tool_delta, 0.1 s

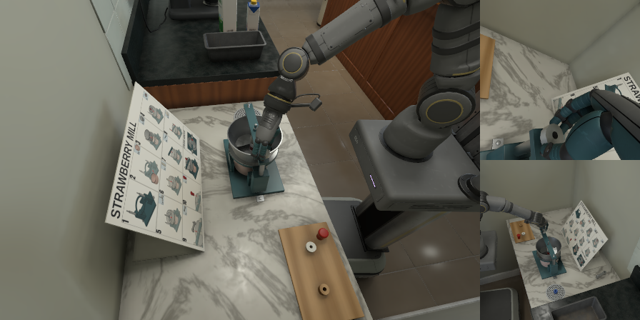R 76 465 373, 1 100 1, -58 1 -82, 20, tips 13 23 104, 20 56 105, 5 55 105. Base. Camera 666, 2 80 60, 100 -3 0

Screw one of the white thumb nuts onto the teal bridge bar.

R500500505499500501485t502517495i499491498m500493497 B500500500
